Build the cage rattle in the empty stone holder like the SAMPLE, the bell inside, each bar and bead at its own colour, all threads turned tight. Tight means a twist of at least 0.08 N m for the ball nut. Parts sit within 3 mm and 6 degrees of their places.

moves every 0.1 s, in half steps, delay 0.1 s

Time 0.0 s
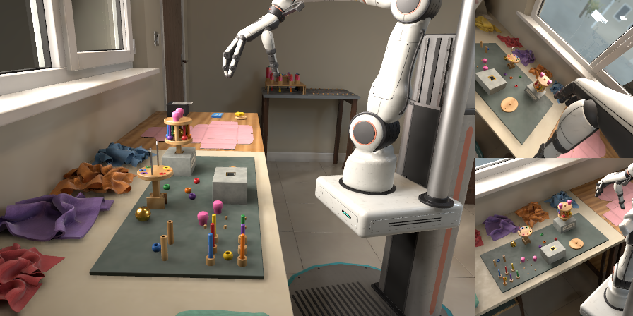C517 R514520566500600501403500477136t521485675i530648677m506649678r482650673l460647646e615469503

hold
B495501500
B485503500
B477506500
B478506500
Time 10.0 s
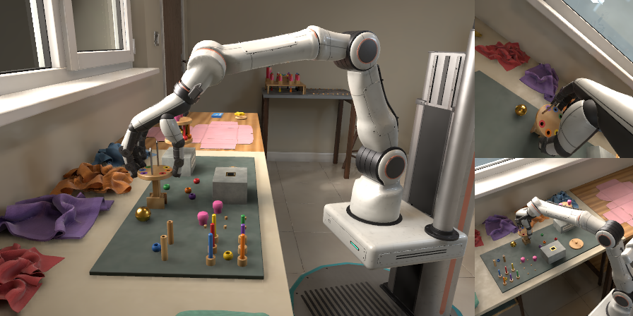C517 R449572463500600500400500502080t521513677i530615678m505614678r483608673l461611655e580500504

R517438508
R543444517
R565450526
R582458532
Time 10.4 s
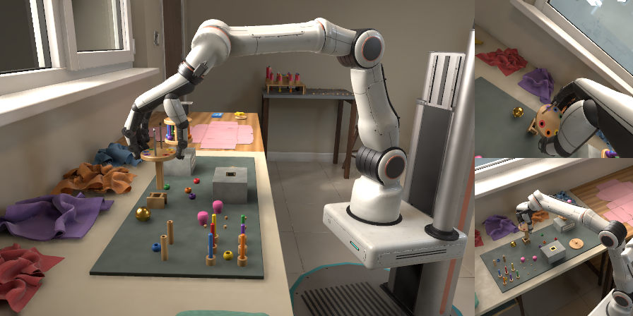C517 R453560465499600500400499502080t521513677i530615678m505614678r483608673l461611655e585498505

R587466536
R589472537
R589476537
R591480535
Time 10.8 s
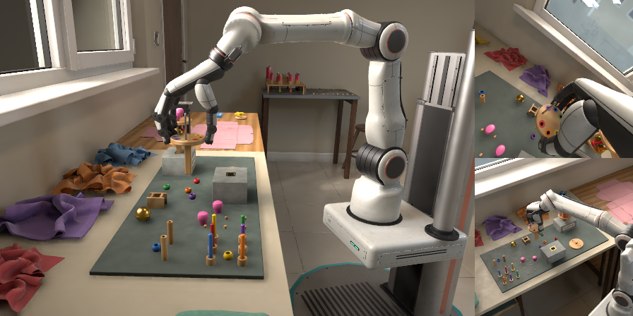C517 R471552472498600499400498502080t521513677i530615678m505614678r483608673l461611655e603493512

R592484537
R585494534
R572506529
R544522519
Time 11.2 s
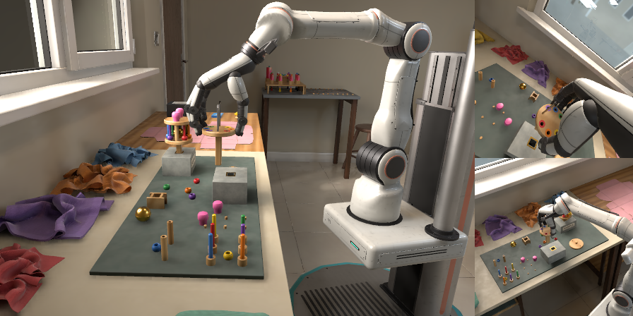C517 R490549480498600499400498502080t521513677i530615678m505614678r483608673l461611655e622493519

R518530509
R504522502
R501506502
hold
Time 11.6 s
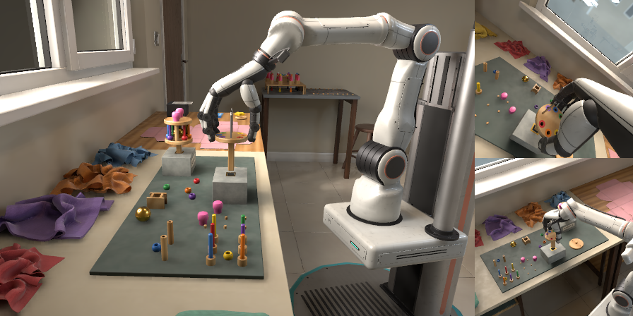C517 R496554482499600500400499502080t521513677i530615678m505614678r483608673l461611655e628494521

hold
R498510501
R498520501
R500524500
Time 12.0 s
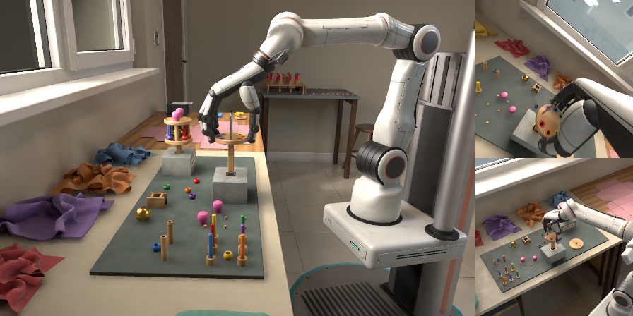C517 R496555482499600500400499502080t521513677i530615678m505614678r483608673l461611655e627494521

R500518500
R500508500501500502500
R501502502
hold
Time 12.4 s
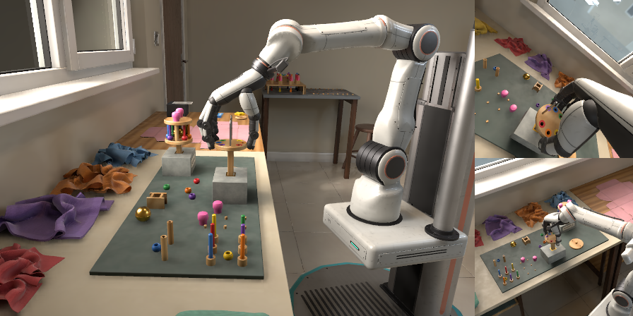C517 R496559482499600500400499502080t521513677i530615678m505614678r483608673l461611655e627494521

hold
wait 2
R501516502
R501534502
R500542500
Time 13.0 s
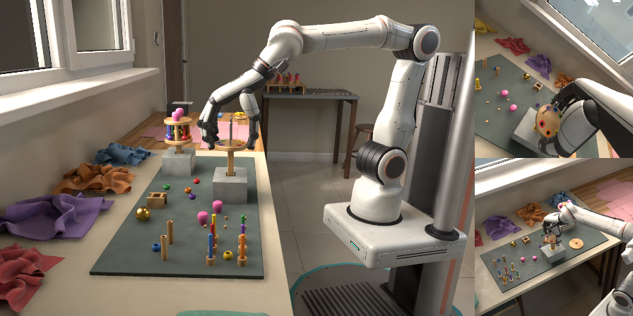C517 R496560482499600500400499502080t521513677i530615678m505614678r483608673l461611655e627494521

R500538500
R501528502
R501518502
R501508502t501520499i498488499m501492498
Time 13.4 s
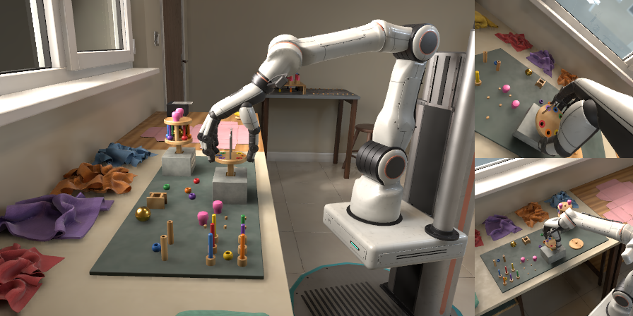C517 R496568482499600500400499502080t521513677i530615678m505614678r483608673l461611655e627494521

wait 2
Rt501515499i499491499m501494499
Rt500505500i500497500m500498500
Rt500499500i500501500m500501500r500501500l500501500
Rt500499500i500501500m500501500r500502500l500502500
Rt500499500i500502500m500502500r500503500l500503500
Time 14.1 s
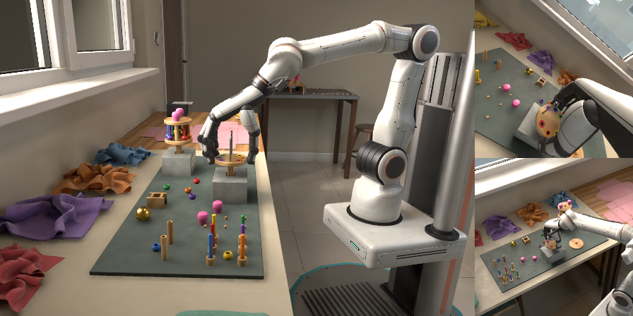C517 R496569482499600500400499502083t522511677i529616678m506615678r483608673l461611655e627494521

Rt500498500i500502500m500502500r500503500l500503500
R500500500t500495500i500506500m500507500r500507500l500507500
Rt500491500i500511500m500513500r500517500l501512500
Rt500494500r500517500l501513499
Rt499498500
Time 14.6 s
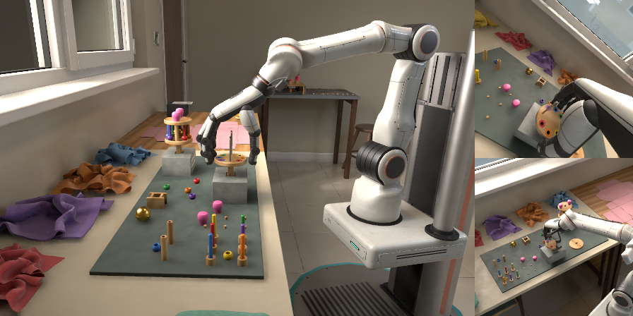C517 R496570482499600500400499502097t522505677i530624678m506624678r482619673l461621655e627494521

R501496502l501502500
R501478502
R501454502l499503499
R500434500
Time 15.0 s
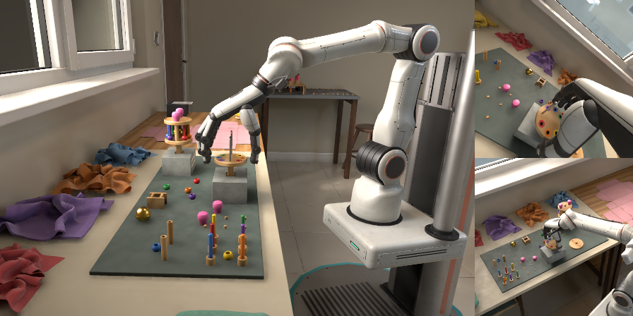C517 R496568482499600500400499502105t521503677i530629678m506629678r482629673l462629654e627494521

R500426500
R500434500
R501450502
R501474502
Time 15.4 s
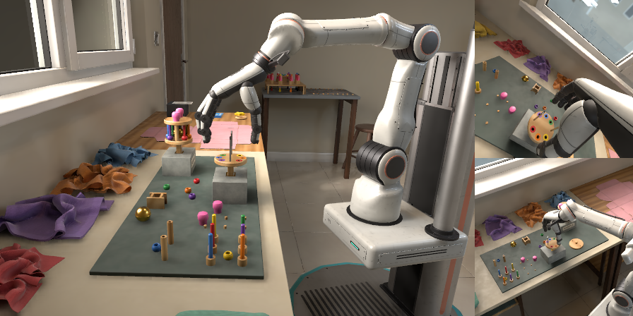C517 R496553482499600500400499502105t521503677i530629678m506630678r482630673l461632653e628494521

R500492500
hold
hold
hold
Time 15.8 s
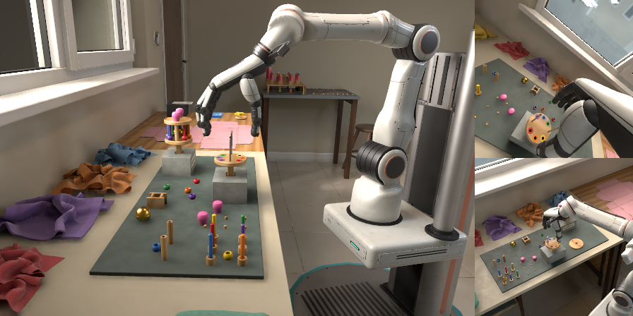C517 R496550482499600500400499502105t521503677i530629678m506630678r482630673l461632653e627494521

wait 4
Ri500501500m500498499
Rt500496500i498506500m500481496r500490499l500498501
Rt500489500i495513500m501451474r500464488l503472504
Rt500485499i493515499m502443448r502437458l509436488
Rt501487498i495508499m503460438r503444431l510429451
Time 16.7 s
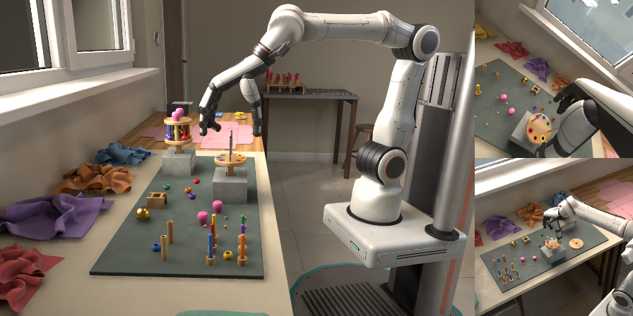C517 R496550482499600500400499502098t521495677i526640678m506588659r482600664l463610657e627494521

R500500500i497505498l504461435
Rm501496483r501494475l501493452
Rm500499495l500502483
Rt500499500m500500498r501500497l501500497
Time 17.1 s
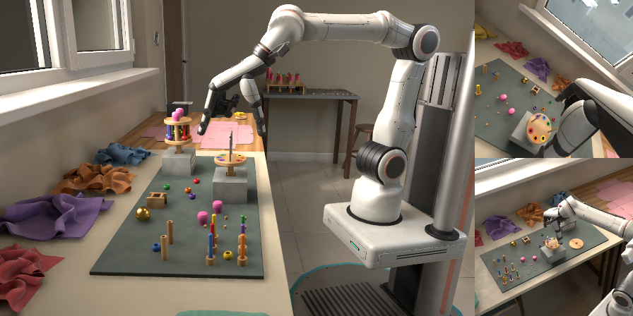C517 R496550482499600500400499502096t522485675i522643678m509562607r486556601l470555589e627494521

Rr500500497l501500497
Rr500500497
Rr500500497
Rr500500497l500500498
hold
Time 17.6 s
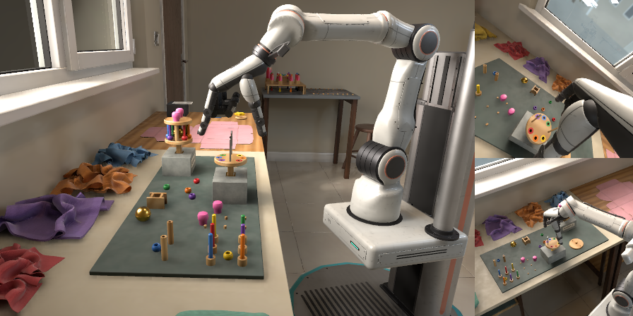C517 R496550482499600500400499502097t522484675i522643678m509562605r486556596l470555586e627494521

Rr500501498
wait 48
R497482495498502501500t500509501i500498500
R491466482498506501500t500515501i500493500
R478472457500508500500t500515501i500492500
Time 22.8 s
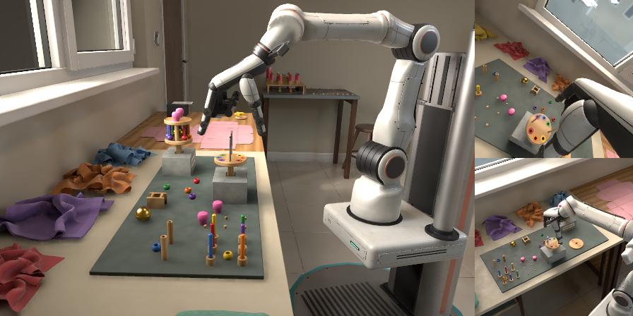C517 R495549481499600500400499503093t522487676i522641679m509562605r486557594l470555584e627494521

R466490431502510499500t500513500i500493498
R458508415502512499500t500514500i500492499
R458520412500512500500t500514500i500489500
R458528412498512501500t500512500i500487500
